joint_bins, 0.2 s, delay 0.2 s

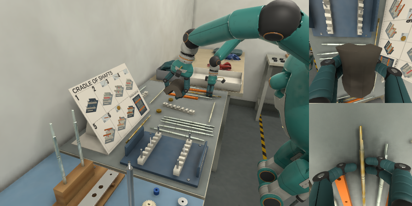R joints 112 68 -123 101 102 -45 -44, 481 -284 -2, 1 5 -100, 0 100 5, 18, tips 0 -17 128, 12 18 130, -12 18 130. L joints 135 71 -118 96 -73 60 44, 579 261 216, 27 0 -96, 96 0 27, 27, tips 0 23 146, 12 -21 147, -12 -20 147. Torso joints 438. Base. Camera 357 1033 554, 33 -84 -43, -93 -38 1

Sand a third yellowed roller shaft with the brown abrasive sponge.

129 128 128 128 127 128 129 41 128 130 128 128 126 128 128 126 128 128 128 128 128 128 128 128 47 128 128 128 128 128 128 128 128 128 128 128 128 128
